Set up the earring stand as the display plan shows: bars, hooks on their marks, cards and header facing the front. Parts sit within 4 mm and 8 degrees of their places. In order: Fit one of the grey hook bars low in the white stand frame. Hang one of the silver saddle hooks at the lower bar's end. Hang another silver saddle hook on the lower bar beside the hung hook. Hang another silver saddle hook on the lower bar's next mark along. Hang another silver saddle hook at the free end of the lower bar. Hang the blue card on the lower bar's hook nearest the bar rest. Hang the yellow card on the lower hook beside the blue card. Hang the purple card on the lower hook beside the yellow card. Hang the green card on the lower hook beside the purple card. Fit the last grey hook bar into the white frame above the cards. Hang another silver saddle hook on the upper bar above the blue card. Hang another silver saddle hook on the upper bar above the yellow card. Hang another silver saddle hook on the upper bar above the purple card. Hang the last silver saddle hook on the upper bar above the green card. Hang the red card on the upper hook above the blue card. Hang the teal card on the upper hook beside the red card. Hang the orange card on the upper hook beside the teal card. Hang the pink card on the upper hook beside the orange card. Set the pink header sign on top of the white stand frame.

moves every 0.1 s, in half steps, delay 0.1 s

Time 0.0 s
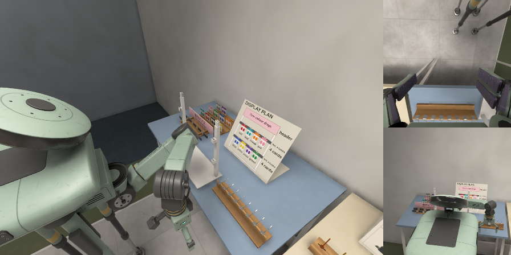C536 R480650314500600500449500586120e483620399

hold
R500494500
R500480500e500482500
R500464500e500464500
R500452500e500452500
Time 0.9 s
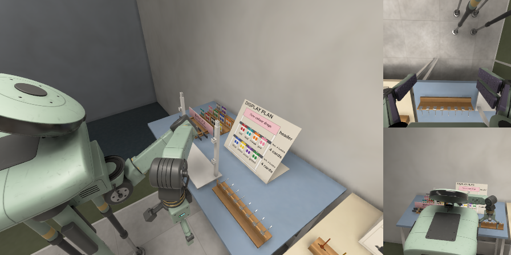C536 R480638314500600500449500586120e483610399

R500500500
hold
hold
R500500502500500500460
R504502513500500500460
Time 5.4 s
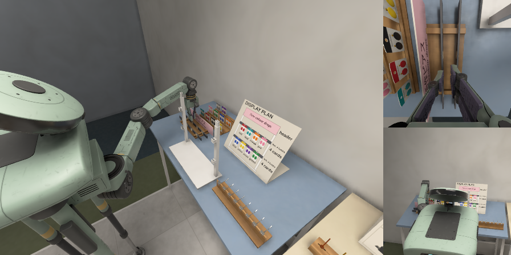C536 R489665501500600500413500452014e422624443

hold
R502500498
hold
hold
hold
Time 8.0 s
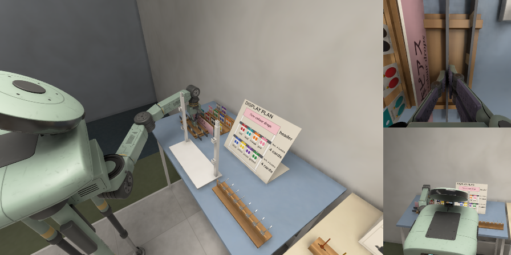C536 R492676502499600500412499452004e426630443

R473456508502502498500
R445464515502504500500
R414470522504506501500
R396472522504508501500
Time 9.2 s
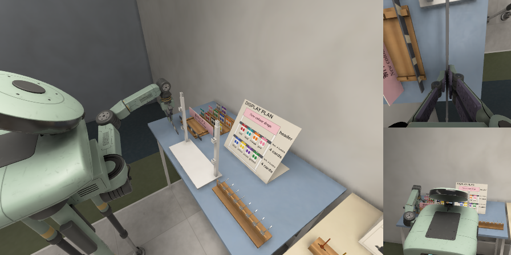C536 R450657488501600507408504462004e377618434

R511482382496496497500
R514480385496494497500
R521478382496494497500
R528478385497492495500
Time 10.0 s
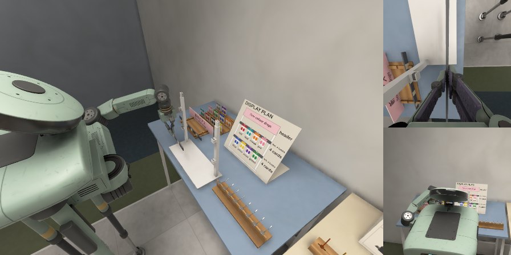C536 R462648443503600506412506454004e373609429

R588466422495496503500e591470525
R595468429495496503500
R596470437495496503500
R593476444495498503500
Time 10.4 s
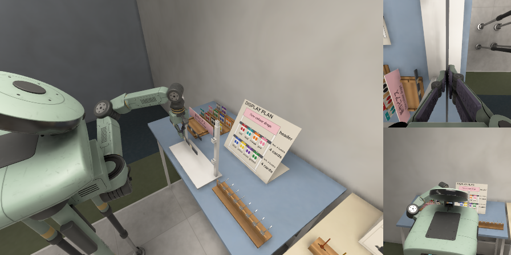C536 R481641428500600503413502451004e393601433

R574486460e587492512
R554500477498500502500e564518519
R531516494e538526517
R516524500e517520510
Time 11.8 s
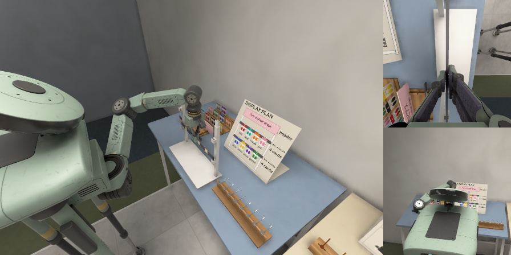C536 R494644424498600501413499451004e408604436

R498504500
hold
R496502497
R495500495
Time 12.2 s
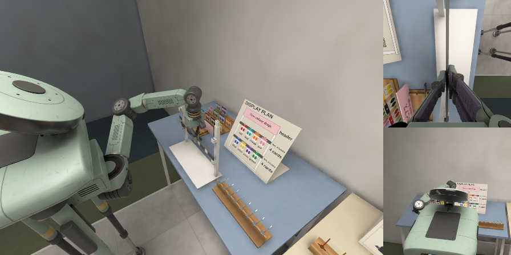C536 R494645424499600501413499450004e408605437

R495500495
R495500495
R498502498
R504504499
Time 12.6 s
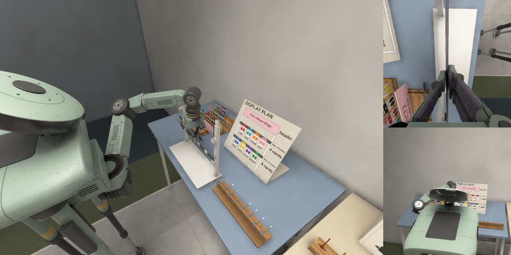C536 R493645423499600501414500449004e407604437

R508506499
R506506499
R502504500
R498502500
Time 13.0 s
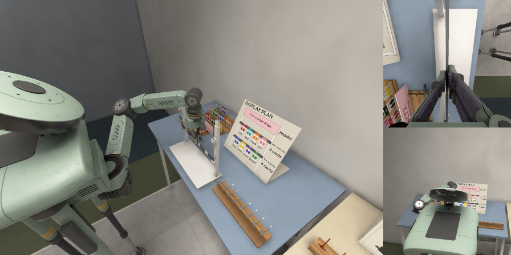C536 R494647423498600502413499451004e408605437

R494500497
R492500497
R494502497
R496506499
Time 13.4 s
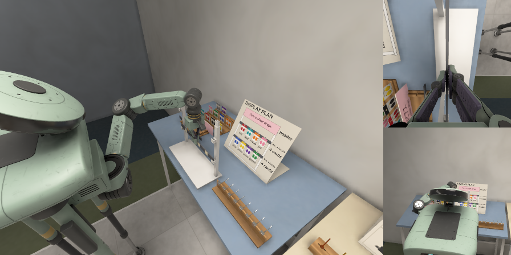C536 R494647423499600502413500450004e408605437

R496500497
R496496497
R496494497500500500500
hold
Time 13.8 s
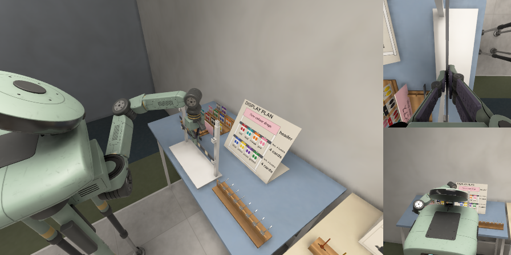C536 R494647423499600502413500450004e408605437

hold
hold
R494492497
R494484497500500502500
R492480499499500504500
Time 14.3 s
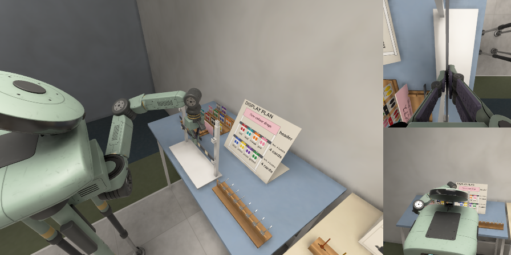C536 R494646423500600502413501450004e407604437

R494480501
R496488501
hold
hold
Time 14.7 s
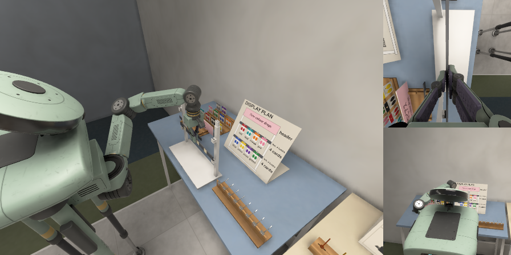C536 R493643423498600501413499450004e407603436

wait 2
R502502500
R506504503
R507508505
R505508507
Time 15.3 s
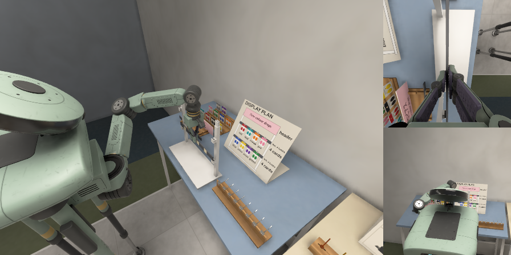C536 R493644423498600502413499450004e408604436

R503508505
R502506500
R500504498
R498502498
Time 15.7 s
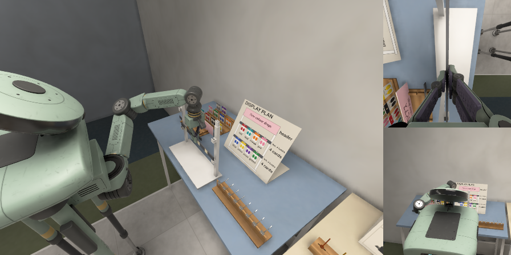C536 R494645424498600502413499450004e408604437

R494500497
R494500497
R494500497
R495500495
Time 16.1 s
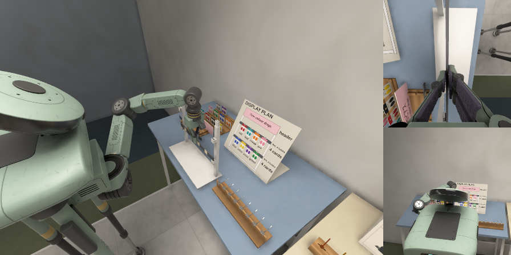C536 R493646423498600502414499450004e407604437

R501500496500502502500
R506502499
R508504499
R504504501
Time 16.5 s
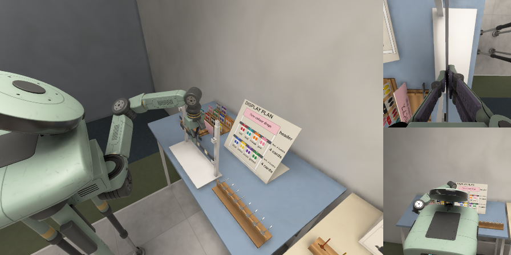C536 R494646423497600502414499450004e408604437

R500504500
R498502500
R494500497
R494500497
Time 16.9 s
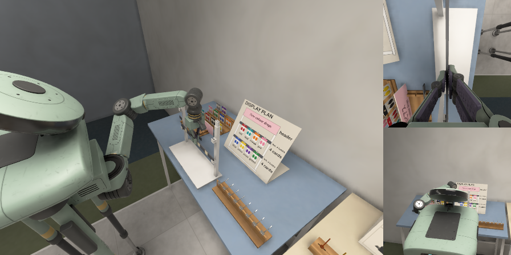C536 R494647423497600502413499450004e408605437

R496504497
R500508500
R500512500498502500500
R502512502496502497500
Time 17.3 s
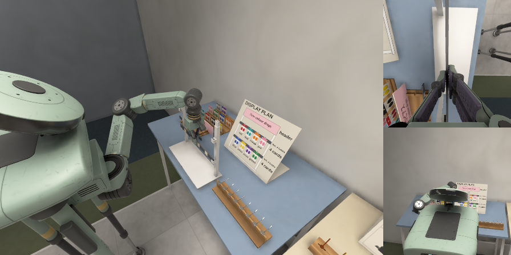C536 R493647422497600503414499449004e408605437

R500500500500500500500
R500500500500502502500
hold
hold
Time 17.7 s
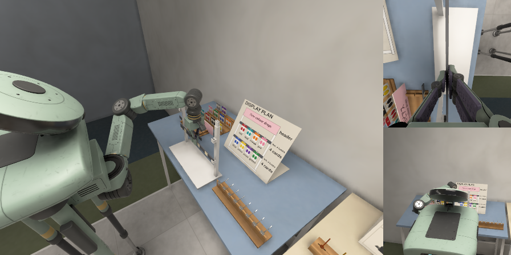C536 R494647423497600502414499449004e408605437

hold
hold
R498492500500502500500
R498484500
R498478502498504498500
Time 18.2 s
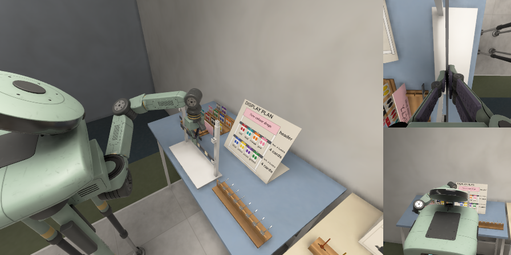C536 R493647423497600502414499449004e408605437

R499478504
R497486504498504498500
hold
R500500500
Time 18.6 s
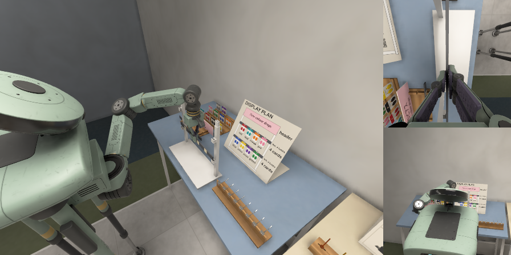C536 R493643423499600501413500451004e407604436

hold
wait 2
R502502502
R504504503
R508508503498500500500
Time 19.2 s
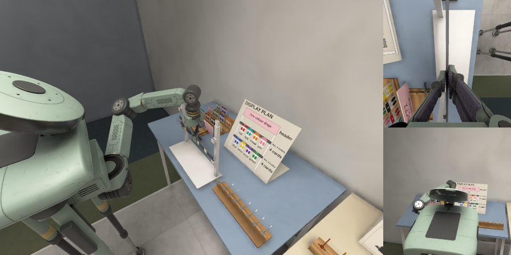C536 R493644423499600501413500451004e408604437

R506508503
R502506502
R500504500500500498500
R498502498
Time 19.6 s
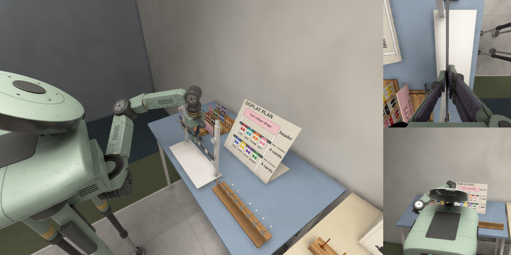C536 R494645424499600500413499451004e408606437

R496502497
R495502495
R495500495
R495500495
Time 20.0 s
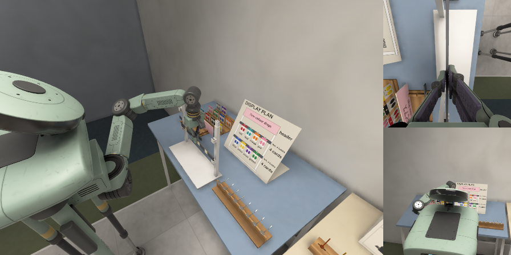C536 R494645423500600500413500451004e407606437

R498500498
R504502499
R508504499
R508506499
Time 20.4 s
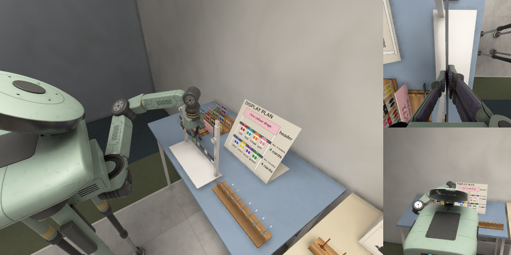C536 R494646423500600500413500451004e408606437

R504506501
hold
R496502499
R494502497
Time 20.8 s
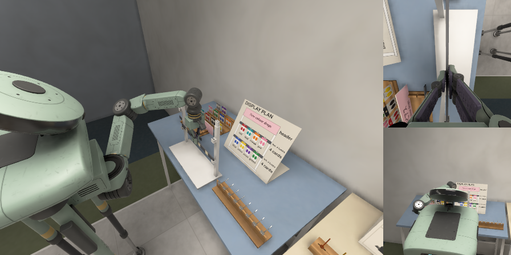C536 R495647423499600501413500451004e408606437

R494502497
R498506500
R498508500
R500510502498500500500
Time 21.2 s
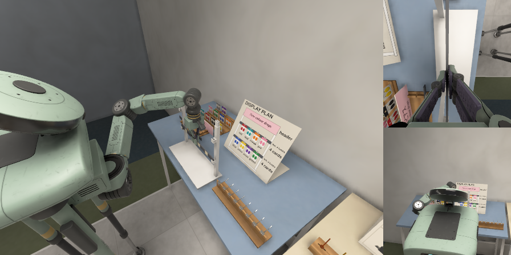C536 R494647423500600500413500451004e407606437

R500510502496500499500
R500508502
hold
hold
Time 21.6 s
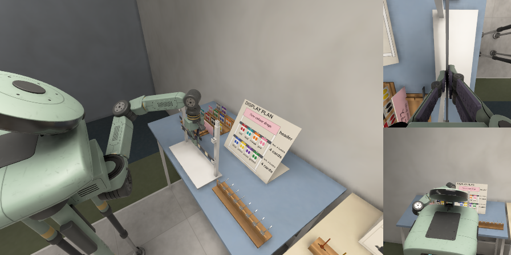C536 R494649423501600498413500450004e407608438

R500502500500500500510
R500502500500500500508
hold
hold
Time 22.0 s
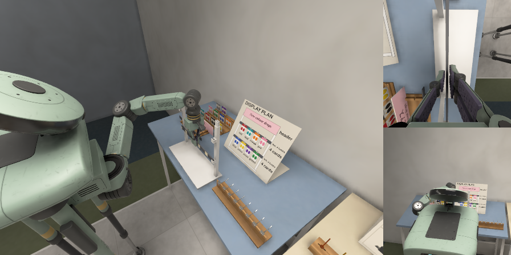C536 R494649423501600498413499450013e407608438

R500498500
R500488500
R500476500
R500462500
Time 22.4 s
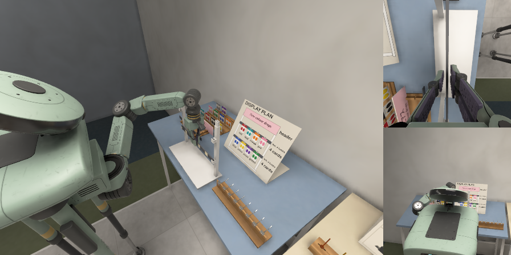C536 R494647423501600498413500450014e407607438

R500454500500502500500
R500462498500512500500
R500478498500520500500
R502492500498524500500
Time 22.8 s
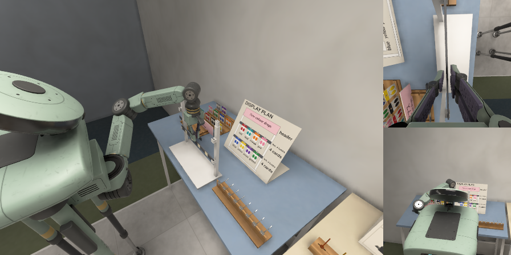C536 R494640423501600498410500457014e408605437

R502500502498520500500
R502502500500514500500
hold
hold
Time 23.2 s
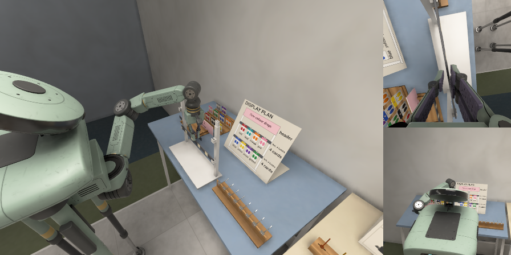C536 R494640423501600497406500467014e409606438

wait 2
B493497497
B480490491
B464483484
B453479480
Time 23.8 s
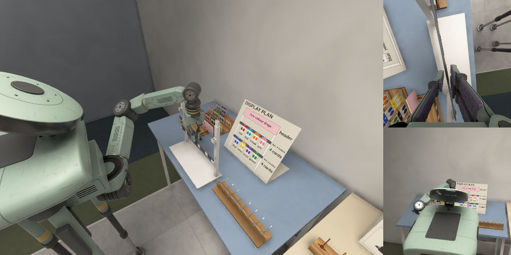C536 R494640419500600497405499468014e408606434

B449477478
B450477478
B459481482
B472487488
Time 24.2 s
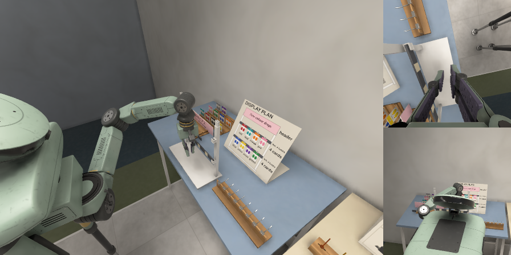C536 R485640390500600498403500474014e401606409

B489494494
R501504504498500500500 B502495494
B511490488
B516480479
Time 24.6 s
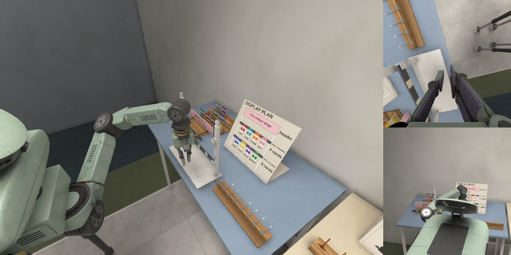C536 R485640382501600497403500476014e403607404

R503498496 B520472470
B524465463
B526461459
B528458457
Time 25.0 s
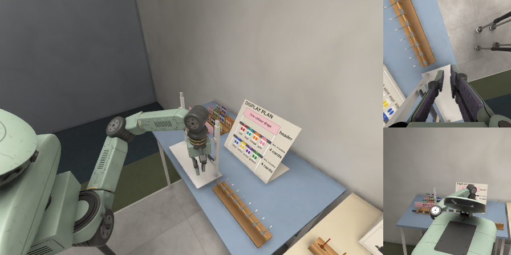C536 R505640362500600497401500485014e427607390

B528458457
B527461459
B524465463
B520472469
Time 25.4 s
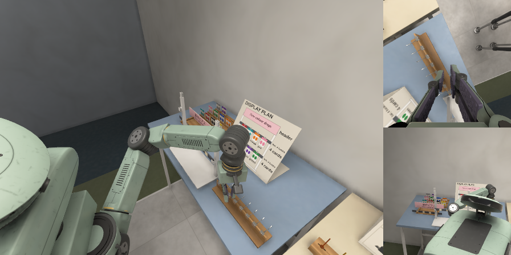C536 R529640331500600497400500497014e454607369

B515479477
B510487486
hold
hold
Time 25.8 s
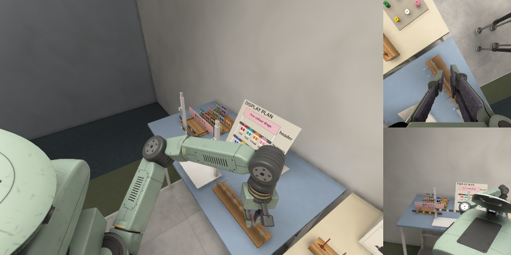C536 R539640316500600497400500503014e464606360

hold
hold
hold
hold
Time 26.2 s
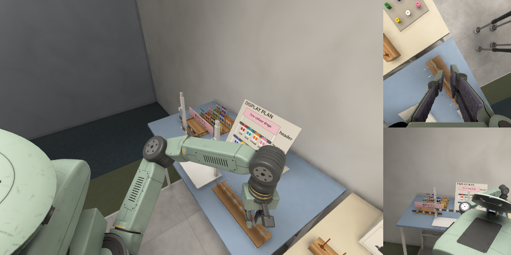C536 R538640316500600497400500503014e464607361

hold
R508508503500504500500
R517518506500510502500
R527528508497526504500
R533532509493542505500
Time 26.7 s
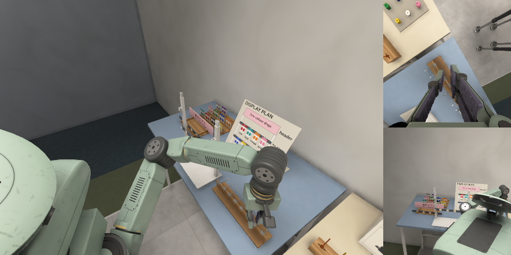C536 R540641317499600497400499506014e465608361

R539536512493556507500e541526494
R542542514493564507500e540514487
R545542512491566507500e542516486
R545544512489566505500e543512484
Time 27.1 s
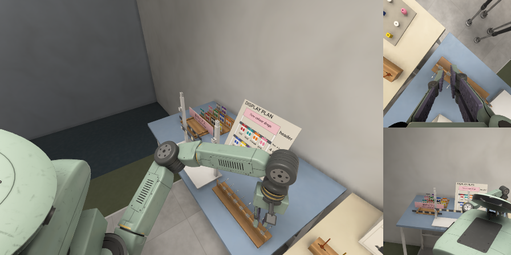C536 R549650319492599493412496547014e476614359

R543542512489564505500e539510483
R539540512489562505500e535504481
R531538508490550503500e531508484
R523538507494536501500
